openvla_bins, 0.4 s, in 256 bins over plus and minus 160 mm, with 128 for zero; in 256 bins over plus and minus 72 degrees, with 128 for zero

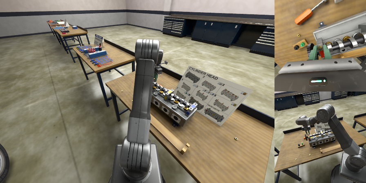R 163 -119 906, 0 75 66, 42 60 -68, 21. Base. Camera 703, 0 -75 -66

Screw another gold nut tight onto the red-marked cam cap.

128 128 128 128 120 121 0 128 128 128
